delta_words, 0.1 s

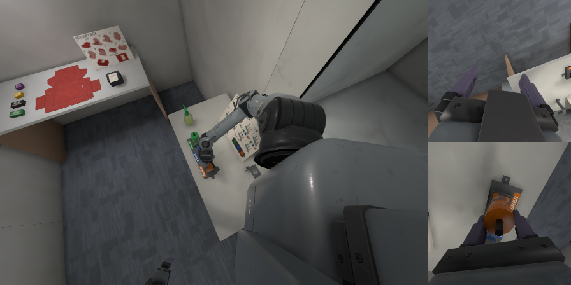R -43 941 257, 0 100 0, -60 0 -80, 57. L -194 758 -263, 0 100 0, 18 0 98, 94. Base. Head -80 66. Camera 1073, 0 91 41, 100 0 0

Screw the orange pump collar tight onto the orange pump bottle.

R right 2 down 1 near 2 cw 8 close 6 L right 0 E501500
